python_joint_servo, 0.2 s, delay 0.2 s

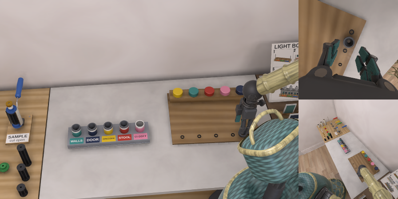R joints 168 43 -7 139 -67 -43 -19, 462 -378 89, 1 2 -100, -86 51 0, 58. Torso joints 549. Base. Camera -207 633 1551, 54 -39 -75, -59 -81 0
arm.servo_j([2.936, 0.752, -0.123, 2.419, -1.169, -0.746, -0.324])
arm.gripper.move(0.058)
torso.move(0.549)
base.move(0.000, 0.000, 0.000)

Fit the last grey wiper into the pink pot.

arm.servo_j([2.914, 0.745, -0.163, 2.425, -1.219, -0.708, -0.310])
